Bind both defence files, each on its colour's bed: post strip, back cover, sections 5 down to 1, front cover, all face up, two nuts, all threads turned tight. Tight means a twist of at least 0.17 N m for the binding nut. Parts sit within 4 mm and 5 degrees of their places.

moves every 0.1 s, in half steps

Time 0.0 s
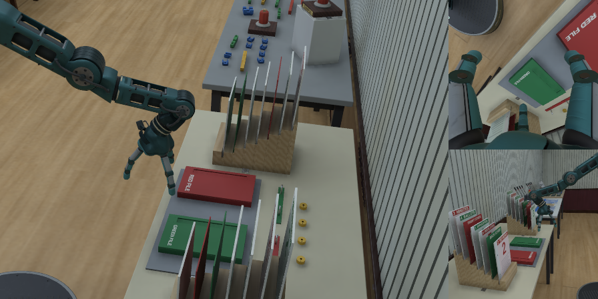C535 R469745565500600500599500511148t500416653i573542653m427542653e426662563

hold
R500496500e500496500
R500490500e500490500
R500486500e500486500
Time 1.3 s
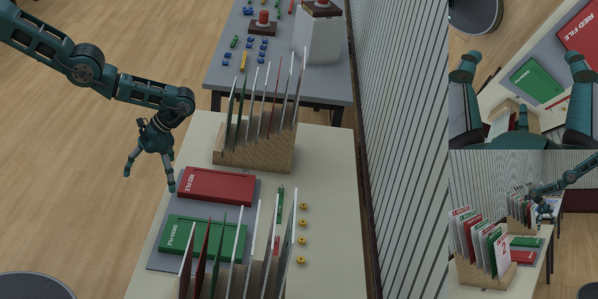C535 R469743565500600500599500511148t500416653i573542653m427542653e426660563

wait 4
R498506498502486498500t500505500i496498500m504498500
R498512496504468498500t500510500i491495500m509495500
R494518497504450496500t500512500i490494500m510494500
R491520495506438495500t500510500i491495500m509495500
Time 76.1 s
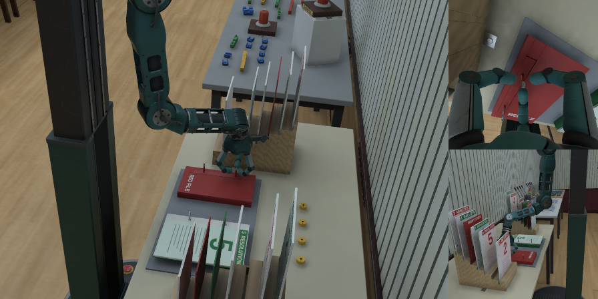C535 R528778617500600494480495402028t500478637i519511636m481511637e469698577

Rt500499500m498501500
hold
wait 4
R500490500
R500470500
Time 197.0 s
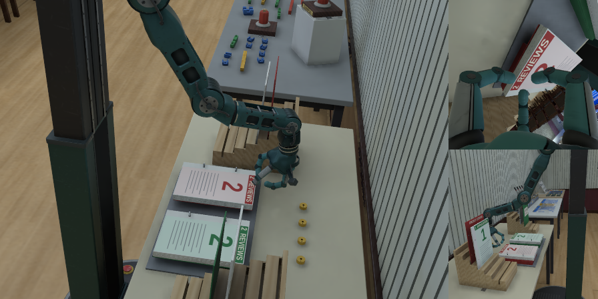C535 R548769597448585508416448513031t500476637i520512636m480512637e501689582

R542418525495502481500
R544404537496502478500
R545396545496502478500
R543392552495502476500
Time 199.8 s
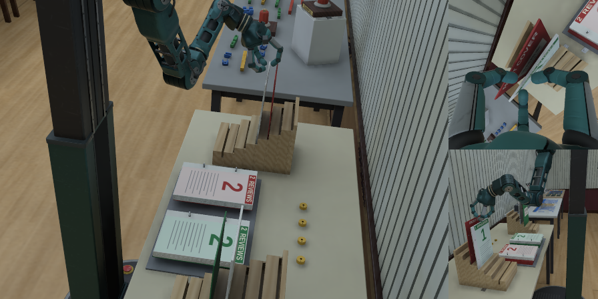C535 R550702662545589494412546512026t500483640i520512636m480512637e482686613

Rt500501503
hold
Rt500499502
hold
Rt500500501
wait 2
R525472497
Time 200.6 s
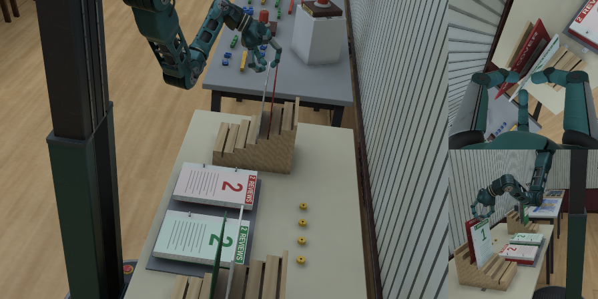C535 R550702662545589494412546512026t500483644i520512636m480512637e482686613

R547452495500498500500
R541480495
R516528498
R502542499
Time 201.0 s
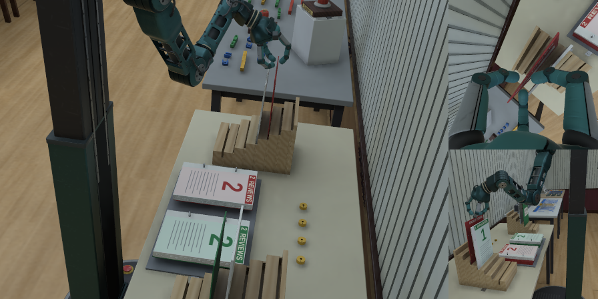C535 R557700661545589494412545511026t500483644i520512636m480512637e486685615

R497530499
R502516499
R508508499
R515504499
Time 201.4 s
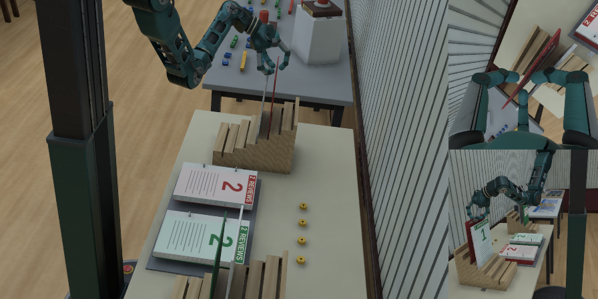C535 R558704661545589494412546511026t500483644i520512636m480512637e486686613

R516504496
R512502498
hold
R500486500
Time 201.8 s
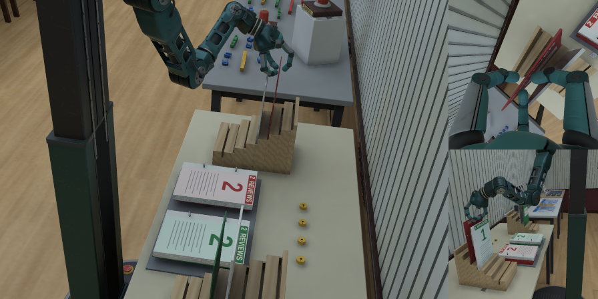C535 R560705660545589494412546511026t500483644i520512636m480512637e487685613

R500470500
R500460500
R502462499
R500476500
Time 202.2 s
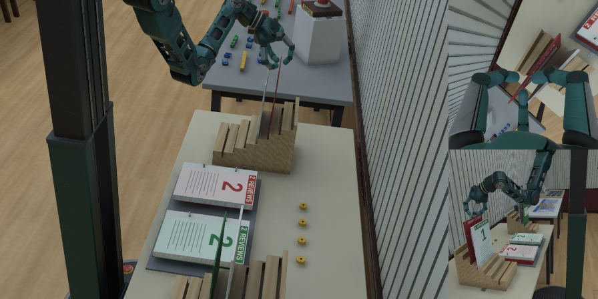C535 R560698660545589494412546511026t500483644i520512636m480512637e488684615

R500490500
hold
hold
R482512503
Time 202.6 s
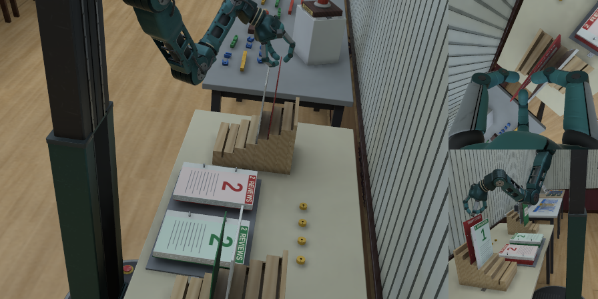C535 R560696660545589494412546511026t500483644i520512636m480512637e488683616

R464522505
R451528506
R455526504
R471516502
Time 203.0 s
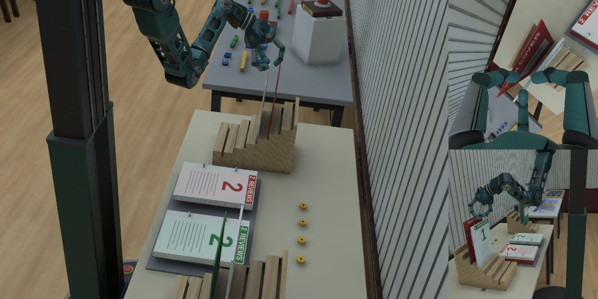C535 R552701662546589494412546512026t500483644i520512636m480512637e483686614

R490506502
hold
hold
R500516500
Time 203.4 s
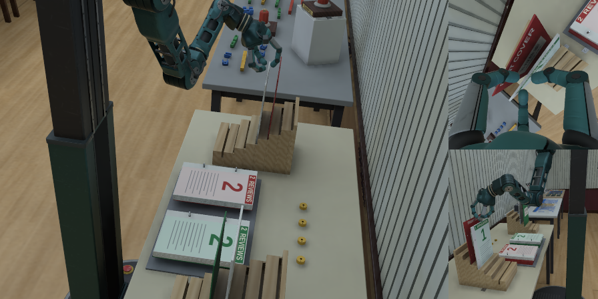C535 R550702662545589494412546511026t500483644i520512636m480512637e482686613

R498532501
R497542499
R497540499
R500532500
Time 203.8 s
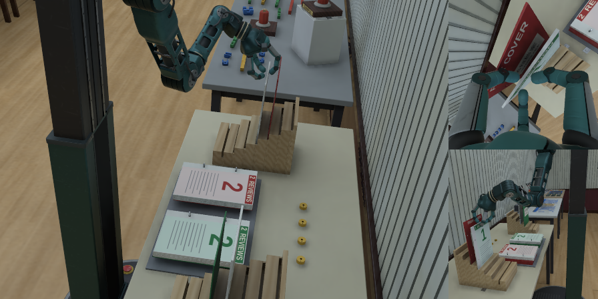C535 R550710662545589494412546512026t500483644i520512636m480512637e481688611

R500522500
R500510500
hold
hold
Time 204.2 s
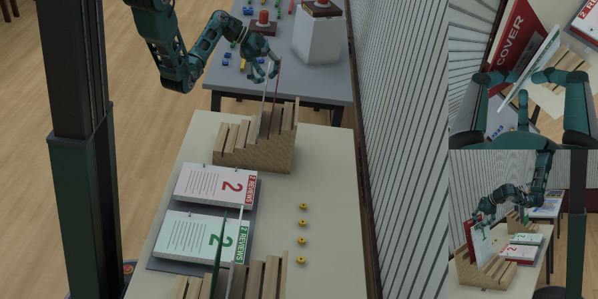C535 R550713662545589494412546511026t500483644i520512636m480512637e481688610

Rt500515498
hold
Rt500516497
Rt500518493
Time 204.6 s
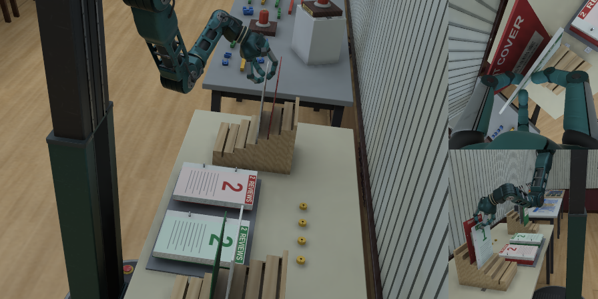C535 R550712662545589494412546511020t500493646i521512636m479512637e481688610

Rt500521488
hold
Rt500518487i498499500m502499499
hold
Rm503499499
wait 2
R504482499
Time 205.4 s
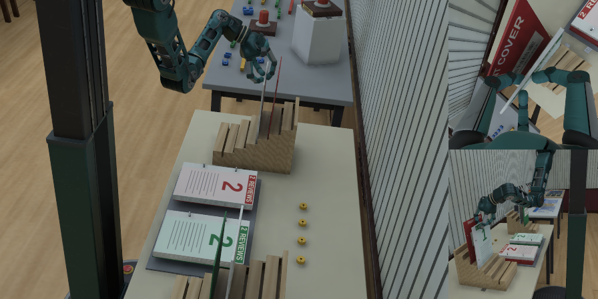C535 R550712662545589494412546512020t500495647i522513636m478513637e481688611

R507456497
R512430498501500504500
R512420491502500512500
R506416472502500529500
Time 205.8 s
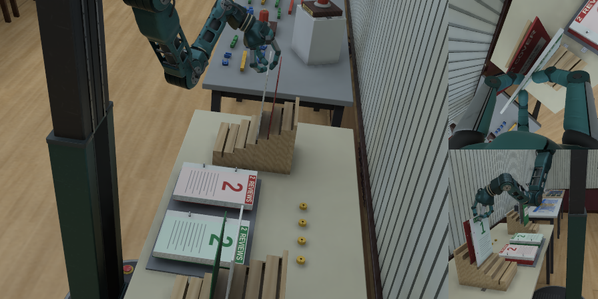C535 R552700661542591495410542512020t500496647i522513637m478513637e485685614

R502422448503500542500
R498436415505500535500
R494454389506500521500
R485478375502500510500
